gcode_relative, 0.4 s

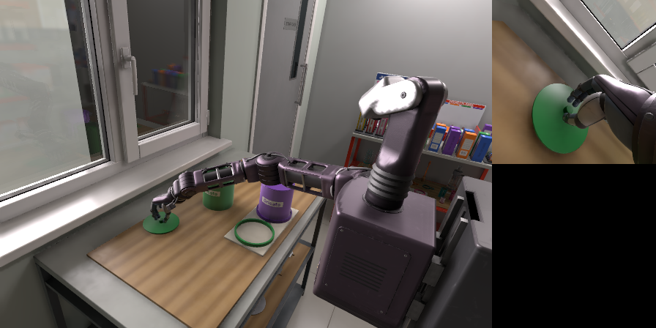R 691 -67 36, 8 1 -100, 99 10 8, 20, tips 13 23 104, 20 56 106, 6 55 106, -9 34 55, -18 33 50. Base. Camera 53 504 667, 44 -79 -43, -85 -52 9

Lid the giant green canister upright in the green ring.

G91 G1 X0.2 Y-0.2 Z-2.2 A0.0 B0.0 C0.0 S0.0
M100 (thumb) 0.1 -2.1 0.1
M100 (index) 0.1 -6.3 0.0
M100 (middle) 0.0 -4.0 -0.8
